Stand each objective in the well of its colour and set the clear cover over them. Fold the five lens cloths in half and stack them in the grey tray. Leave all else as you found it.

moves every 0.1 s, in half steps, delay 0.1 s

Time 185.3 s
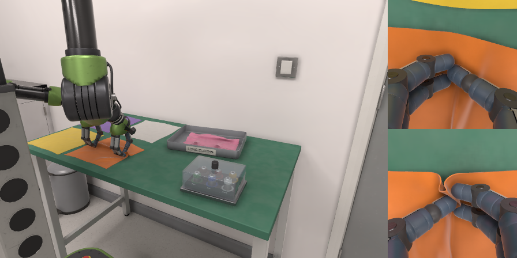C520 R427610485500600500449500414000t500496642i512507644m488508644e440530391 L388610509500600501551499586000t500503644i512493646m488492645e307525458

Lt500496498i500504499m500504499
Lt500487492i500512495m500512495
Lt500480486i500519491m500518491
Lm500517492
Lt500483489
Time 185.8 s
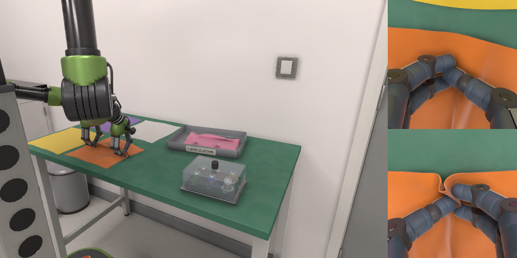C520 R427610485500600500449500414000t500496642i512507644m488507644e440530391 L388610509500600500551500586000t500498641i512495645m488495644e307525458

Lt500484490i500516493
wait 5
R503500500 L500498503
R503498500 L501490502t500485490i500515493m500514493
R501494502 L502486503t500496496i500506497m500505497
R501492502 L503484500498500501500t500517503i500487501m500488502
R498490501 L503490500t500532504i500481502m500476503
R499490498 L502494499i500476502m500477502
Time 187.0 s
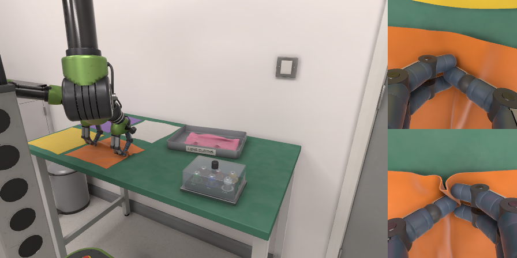C520 R427609486500600500449500414000t500495642i512507644m488507644e440530391 L388608509500600500551500586000t500506643i512491645m488490645e306525458

R499490498m500485493 Lt500519501i500483501m500484501
R499490498 L502498499498500501500i500490500
R498490501 L503500500
R498490501 L504500499
R498490501 L504500499
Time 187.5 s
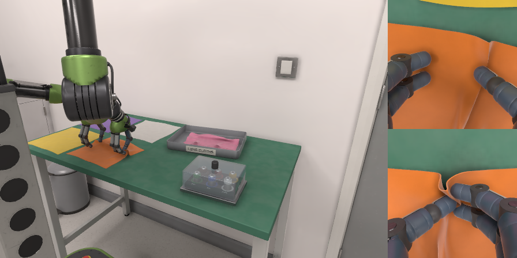C520 R427607486500600500449500414000t500495642i512507644m488507644e440530390 L389608509499600499551501586045t500532645i512469647m488470647e307525458

R500490500
hold
L502500499
hold
R499500498
L500502500
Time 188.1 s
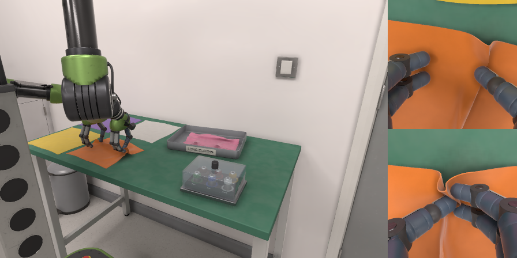C520 R427606486500600500449500414000t500495642i512507644m488507645e440530390 L389608509499600499551501586045t500532645i512469646m488470647e307525459

L500506500
L500510500
L500514500
L500516500
L500514500
hold
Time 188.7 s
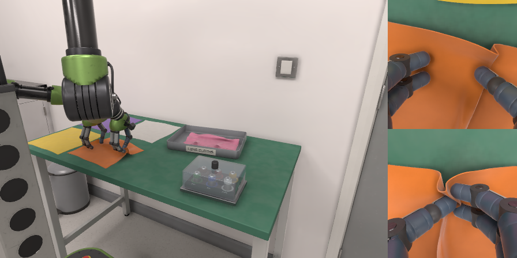C520 R427606486500600500449500414000t500496642i512507644m488507645e440530390 L389610510499600499551501586045t500531645i512469646m488469647e308525459

hold
Lt500502501
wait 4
R502500503
Lt500503501
Lt500503502
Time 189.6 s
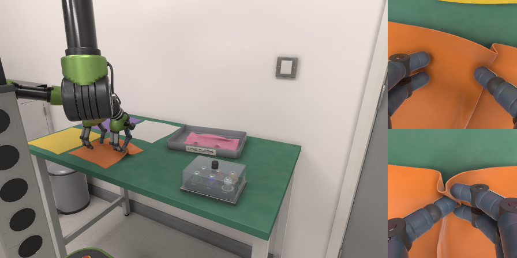C520 R427606486500600500449500414000t500496642i512507644m488507645e440530390 L389610510499600500551501586045t500531645i512469646m488469646e308525459

Rm500485493
hold
Lt500504501m500501500
Ri500487494 L500512497
Lt500505501
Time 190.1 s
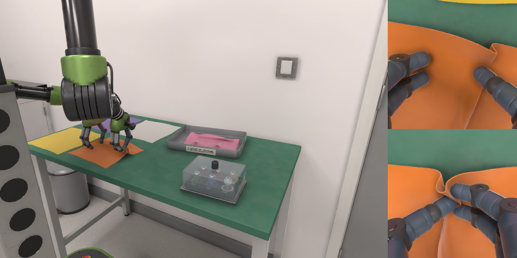C520 R427606486500600500449500414000t500496642i512507644m488507645e440530390 L389610510500600500551500586045t500531646i512469646m488469647e308525459

hold
Rt500516491
hold
Lt500505501
hold
hold
Lt500506501
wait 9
Lt500506502
Li500500501
hold
hold
Lt500507501
L500512500496502501500i500499500
hold
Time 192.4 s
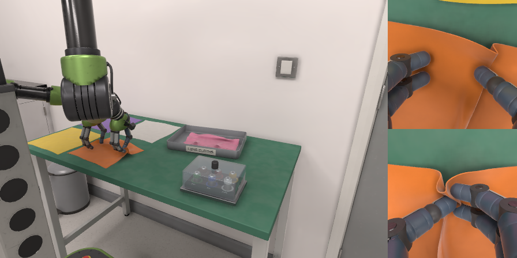C520 R427606486500600500449500414000t500496642i512507644m488507645e440530390 L389610509499600500551500586045t500532646i512469647m488469647e308525459

Lm500499501
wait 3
Li500499499m500499500
hold
Lt500508501
Li500500501
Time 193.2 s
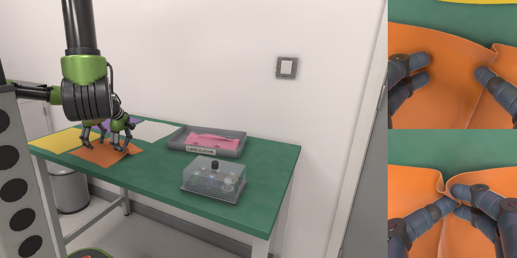C520 R427606486500600500449500414000t500496642i512507644m488507645e440530390 L389610509500600499551501586046t500532645i512468647m488469647e308525458

hold
L502510499
L502508499498500501500i500501500
L499508496
L497508492
L494508489
L495508487
L493508485t500504501m500498500
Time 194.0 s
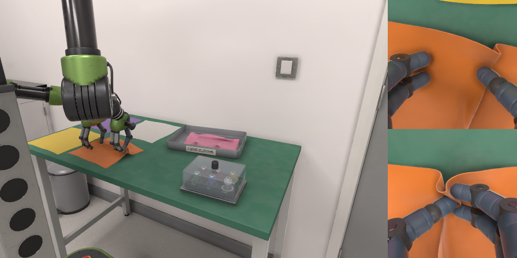C520 R427606486500600500449500414000t500496642i512507644m488507645e440530390 L389610508500600500551500586048t500535646i512470647m488470647e306525459

L493508485t500503500m500499500
L493508485t500494499i500503499m500504499
L493508485t500486497i500508498m500508498
L493502488t500477495i500513497m500513497
L495496494t500478494i500513497m500513497
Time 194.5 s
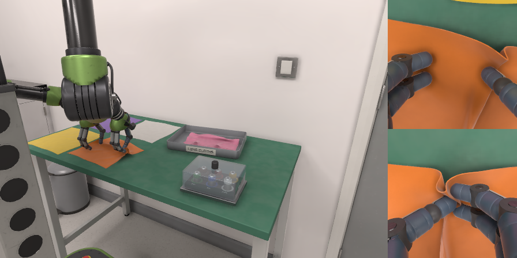C520 R427606486500600500449500414000t500496642i512507644m488507645e440530390 L388610506500600500551500586040t500532644i512474645m488474645e304524460

L500488500t500488498i500509499m500509499
L502484503t500510504i500490503m500490503
L505486509t500516505i500485503m500485503
L508490514i500487502
L511494517
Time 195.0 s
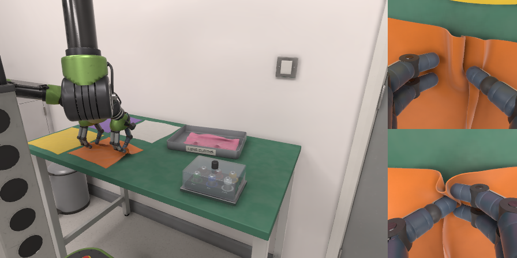C520 R427606486500600500449500414000t500496642i512507644m488507645e440530390 L388608507499600499551501586038t500529645i512473646m488473646e305524459

L510500515
L505506509
L501512504
hold
hold
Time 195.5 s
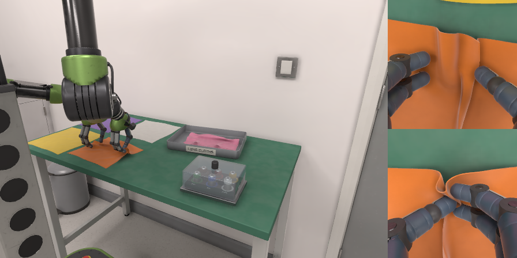C520 R427606486500600500449500414000t500496642i512507644m488507645e440530390 L389609509499600499551501586045t500532645i512469646m488469646e307525458

hold
hold
L502502503
L504504505
L504508505
L501510502t500502500i500498500m500498500
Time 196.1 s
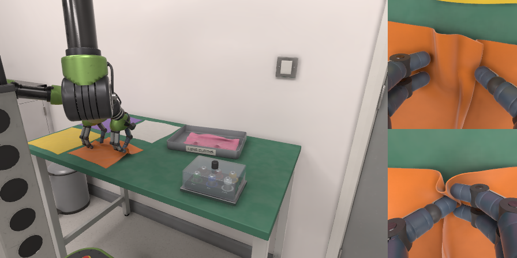C520 R427606486500600500449500414000t500496642i512507644m488507645e440530390 L390610510499600499551501586045t500532645i512469646m488469646e308525458

L500508500
Lt500504500i500498500
hold
Lt500507501i500496501m500496501
Lt500508501i500495501m500495501
Lt500508501i500494501m500494501
Lt500508501i500494501m500494501
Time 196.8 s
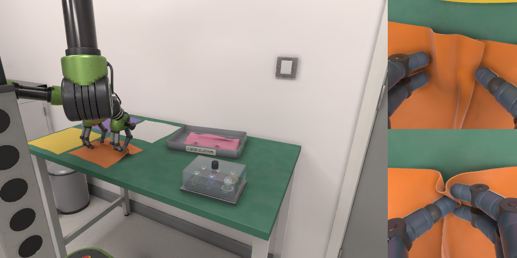C520 R427606486500600500449500414000t500496642i512507644m488507645e440530390 L390610510500600499551501586048t500533645i512468646m488468646e308525459

Lt500508501i500494501m500494501
Li500494501m500494501
Lt500509501i500492501m500492501
Li500491500m500492500
Lt500508501m500492500
Li500493500
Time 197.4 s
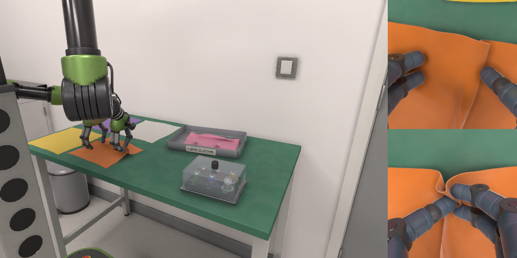C520 R427606486500600500449500414000t500496642i512507644m488507645e440530390 L390610510500600499551501586060t500538646i512461647m488461647e308525459

Lt500509500i500494500m500494500
Lt500509500
Lt500512500i500495500m500494500
Lm500494500
Lt500512500i500494500m500493500
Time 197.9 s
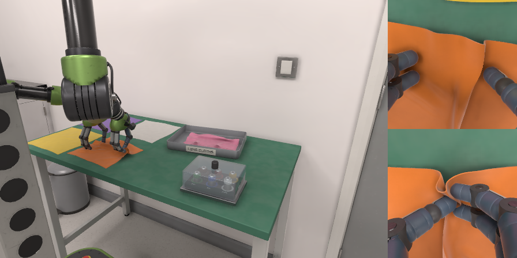C520 R427606486500600500449500414000t500496642i512507644m488507645e440530390 L390610510500600499551501586069t500543646i512456646m488457646e308525459

hold
Lt500511499i500494500m500494500
hold
Lt500498500i500501500m500501500
Lt500487500i500507500m500507500
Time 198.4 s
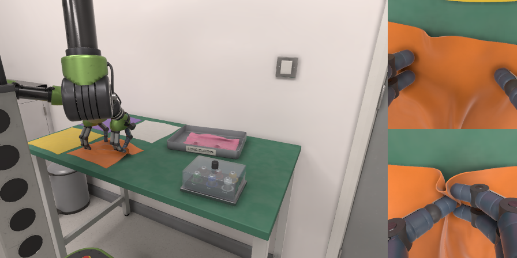C520 R427606486500600500449500414000t500496642i512507644m488507645e440530390 L390610510499600499551501586082t500553645i512454646m488453646e309526459

Lt500478499i500514499m500514499
Lt500474498i500518499m500518499
Lt500481498i500513499m500513499
Lt500494499i500503500m500503500
Lt500510502i500493501m500492501
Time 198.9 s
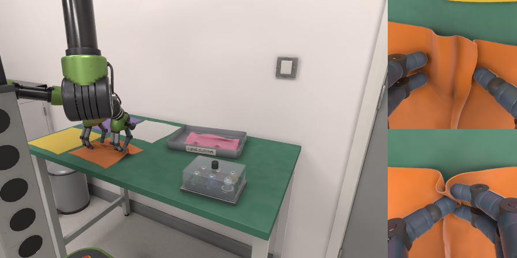C520 R427606486500600500449500414000t500496642i512507644m488507645e440530390 L390610510500600499551501586044t500529643i512467645m488468645e308525459

Lt500519502i500487501m500486501
Lt500517501i500485501m500485501
Lt500516500i500486500m500487500
Lt500512500i500489500m500489500
Li500490500m500490500
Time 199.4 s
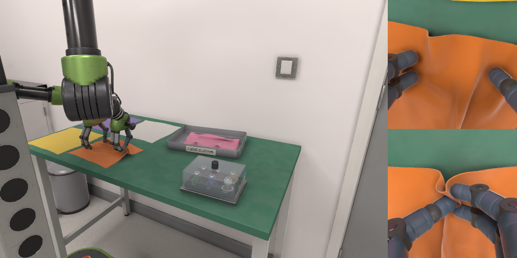C520 R427606486500600500449500414000t500496642i512507644m488507645e440530390 L390610510500600499551501586077t500549645i512455646m488455646e309526459

Lt500507500i500490500m500489500
Li500492500
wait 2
Lt500499500i500502500m500500501
Lt500493500i500507500m500505500
Lt500488500i500511501m500509500
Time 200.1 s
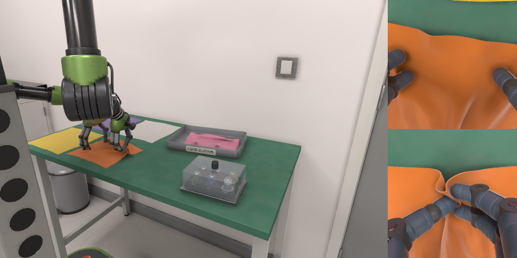C520 R427606486500600500449500414000t500496642i512507644m488507645e440530390 L390610510500600499551501586084t500551645i512446646m488452647e309526459

Lt500488500i500510501m500510500
Lt500491500i500507500m500508500
Li500507500m500506500
Lt500497500
hold
